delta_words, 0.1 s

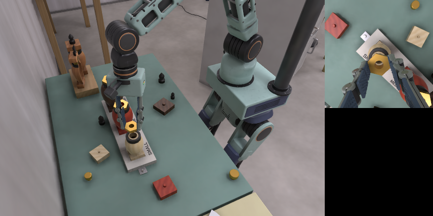R -100 591 534, 0 99 -11, -99 1 12, 37. Base. Camera 1673, 0 70 71, 100 0 0

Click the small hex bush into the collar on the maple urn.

R down 2 close 11
